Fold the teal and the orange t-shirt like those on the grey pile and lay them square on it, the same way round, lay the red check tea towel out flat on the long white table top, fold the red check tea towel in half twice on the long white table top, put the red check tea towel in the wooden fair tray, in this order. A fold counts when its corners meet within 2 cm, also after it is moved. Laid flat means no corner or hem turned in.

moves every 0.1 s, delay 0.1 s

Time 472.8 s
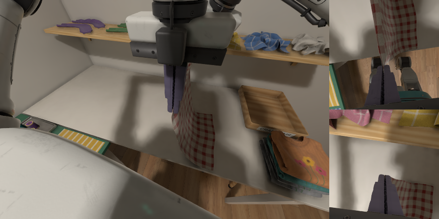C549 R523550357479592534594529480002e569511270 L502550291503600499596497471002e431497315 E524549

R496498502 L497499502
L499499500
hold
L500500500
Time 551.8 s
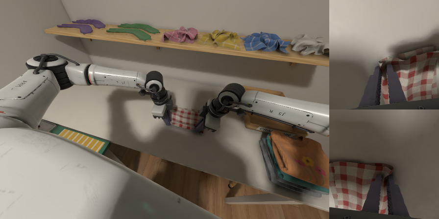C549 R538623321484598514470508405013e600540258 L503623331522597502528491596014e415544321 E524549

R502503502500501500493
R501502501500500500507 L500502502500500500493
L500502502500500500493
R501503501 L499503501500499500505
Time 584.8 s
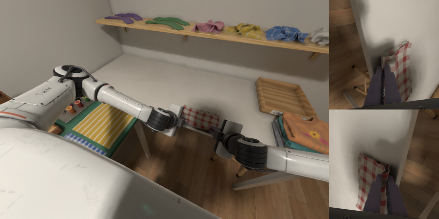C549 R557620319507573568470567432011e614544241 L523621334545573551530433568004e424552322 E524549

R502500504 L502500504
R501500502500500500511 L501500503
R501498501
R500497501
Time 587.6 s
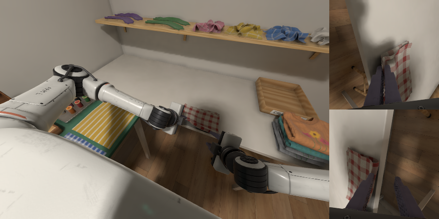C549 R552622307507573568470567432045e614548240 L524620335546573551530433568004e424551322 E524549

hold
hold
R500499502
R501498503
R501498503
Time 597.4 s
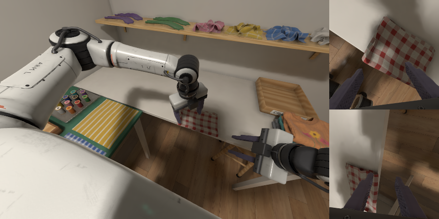C549 R567608293489584553464546419049e627531209 L526604326519597512592478532097e438530325 E524549

R504498499 L509501506499514506503
R503499499499500501500 L510501506498513506500
R503499499 L510501506498513505500
R503499499500500501500 L510502506499512505500
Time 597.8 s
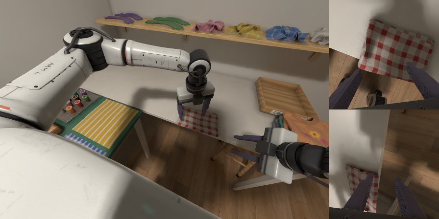C549 R568607293488585551464544418049e627530206 L531605329512599506598487512100e447530325 E524549

R502499499500499501500 L509502506499512505504
R501499499499499501500 L509502506499511504500
R501499500499500501500 L508502506499510504500
L508502505499509504500
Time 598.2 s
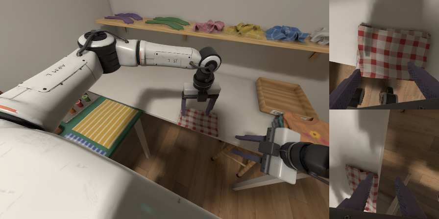C549 R569607292486585551464543417049e627530204 L535605331506600502600494495104e455531324 E524549

R501500500500500501500 L508502505499509504500
L508502505499508503500
L506502504500507502500
L504501502500504501500
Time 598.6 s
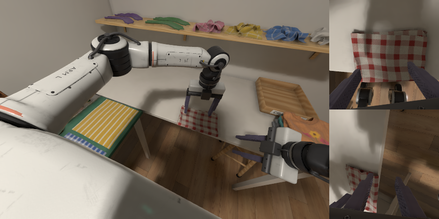C549 R569607293485585551463543417049e627530204 L538606333501600500598499482104e463532322 E524549

L501501501
hold
hold
L502504500500501500500
L505510501500503500500
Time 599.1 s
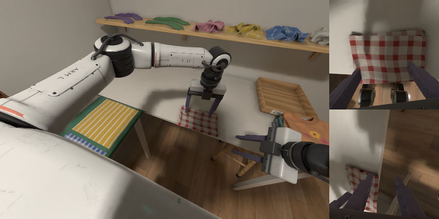C549 R569607293485585551463543417049e627530204 L539607334500600500598500479104e465532321 E524549

L508514501500504500500
L508515501500504500500
L508515501500505500500
L507516501501505500500
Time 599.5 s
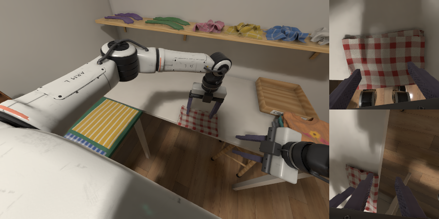C549 R569607292485585551463543417049e627530204 L541612334500600500597500474104e469535320 E524549

L505515501501505500500
L503514502500504500500
L502512502
L502510502500501499500
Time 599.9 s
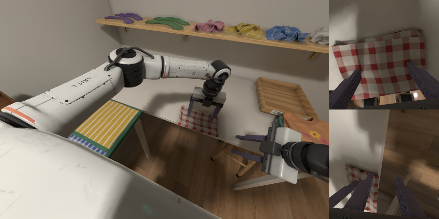C549 R569607293485585551463543417049e627530204 L544619335499600500595501467104e472539318 E524549

L501507502
L500506502500501500500
L501504501
L501503501
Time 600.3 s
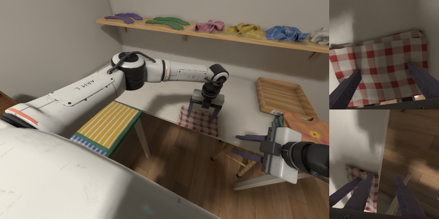C549 R569607293485585551463543417049e627530204 L544622336500600500594500466104e473541318 E524549

L500502501500499500500
L500501501
L500501503500497500500
L500501506501495500500
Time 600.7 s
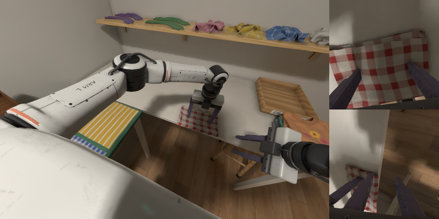C549 R569607293485585551463543417049e627530204 L544623336500600500594500466104e473542318 E524549

L501501508501494500500
L501501509500493500500
L501501511500491500500
L500501512500489500500
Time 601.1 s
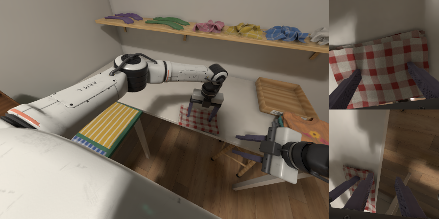C549 R569607293485585551463543417049e627530204 L545623339500600500597500475104e474542317 E524549

L499501511500487500500
L499501510500486500500
L498501510500485501500
L498501509501485501500
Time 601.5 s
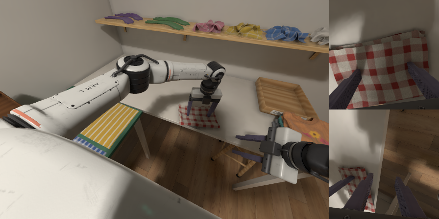C549 R569607293485585551463543417049e627530204 L545623344500600500600500493104e476542316 E524549

L498501509501484500500
L497501509500483500500
L497501508500482500500
L498501506500483500500
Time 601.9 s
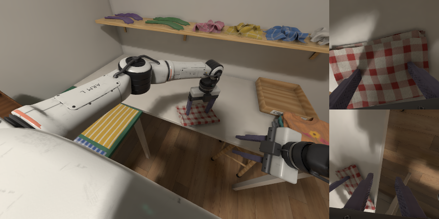C549 R569607293485585551463543417049e627530204 L544623347500600500598500518104e477543316 E524549

L499501505500483500500
L499501503500483500500
L500501502500483501500
L500501501500483501500
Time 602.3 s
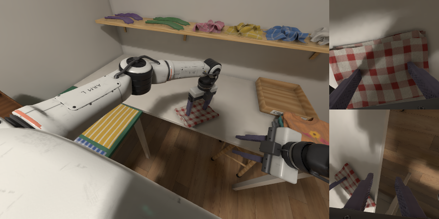C549 R569607293485585551463543417049e627530204 L543623350500600500591500542104e477543315 E524549

L500501499500483500500
L499501500501483500500
L499501500500485500500
L500500500500486500500
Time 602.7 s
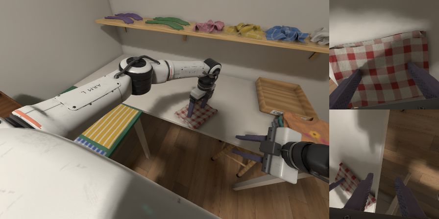C549 R569607293485585551463543417049e627530204 L543623350500600500577500564104e477543315 E524549

L500501500500488500500
L500501500500489500500
L500501500500491500500
L500501500500494500500
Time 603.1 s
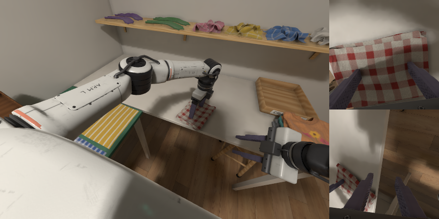C549 R569607293485585551463543417049e627530204 L543623350500600500563500577104e477543315 E524549

L500501500500497500500
hold
hold
L500501500500498500500
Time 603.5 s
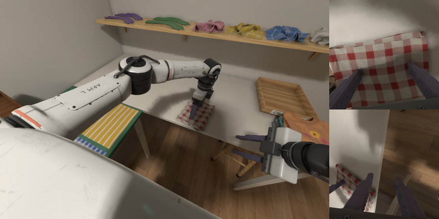C549 R569607293485585551463543417049e627530204 L543623350500600500559500581104e477543315 E524549

L500501500500496500500
L500501500500494500500
L500501500499491500500
L500501500499489500500
